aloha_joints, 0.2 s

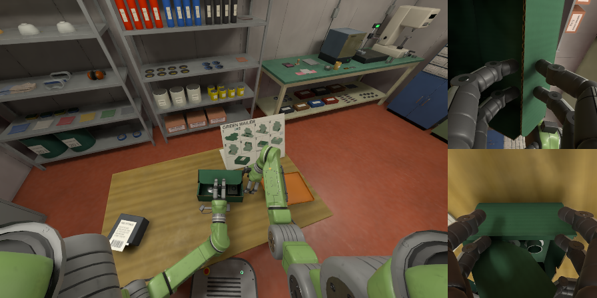R joints -2 3 27 79 146 136 -45, 501 -113 89, 0 28 -96, -100 -1 0, 82, tips 18 -49 147, 18 49 147, -18 49 147, -18 -49 147. L joints -51 -28 21 81 -91 -65 -48, 465 28 152, 99 0 10, -10 0 99, 17, tips 19 21 146, 18 -12 145, -18 -11 146, -18 22 147. Torso joints 798. Base. Camera 105 2 823, 66 1 -75, 2 -100 0
[-0.893, -0.492, 0.364, 1.418, -1.597, -1.131, -0.844, 0.14, 0.019, 0.021, 0.146, 0.018, -0.012, 0.145, -0.018, -0.011, 0.146, -0.018, 0.022, 0.147, -0.030, 0.047, 0.468, 1.372, 2.549, 2.378, -0.788, 0.65, 0.018, -0.049, 0.147, 0.018, 0.049, 0.147, -0.018, 0.049, 0.147, -0.018, -0.049, 0.147, 0.798, 0.000, 0.000, 0.000]

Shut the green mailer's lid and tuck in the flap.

[-0.905, -0.592, 0.475, 1.510, -1.331, -1.059, -1.126, 0.39, 0.018, 0.038, 0.145, 0.018, -0.029, 0.146, -0.018, -0.028, 0.147, -0.018, 0.037, 0.146, -0.045, 0.040, 0.438, 1.372, 2.556, 2.321, -0.752, 0.65, 0.018, -0.048, 0.147, 0.018, 0.048, 0.147, -0.018, 0.051, 0.149, -0.018, -0.044, 0.148, 0.797, 0.000, 0.000, 0.000]
